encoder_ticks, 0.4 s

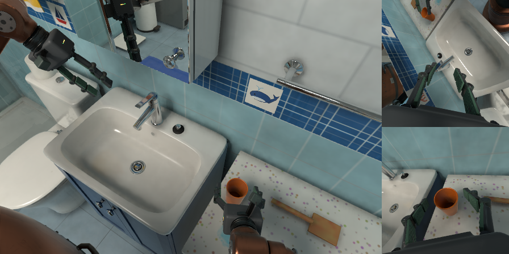R joints 9 41 -4 117 -134 57 -1, 589 -219 97, 74 35 -57, 43 -90 -1, 104. L joints 46 62 -5 101 -91 99 -110, 559 264 334, 32 -43 -85, -46 71 -53, 55. Torso joints 397. Camera 228 -275 857, 52 33 -79, 53 -85 -1
2148,2509,2000,3379,522,2698,2039,104,2577,2752,1992,3196,1007,3172,797,55,397

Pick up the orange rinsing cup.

2153,2479,1962,3311,499,2639,2005,104,2577,2753,1992,3197,1007,3172,797,55,397
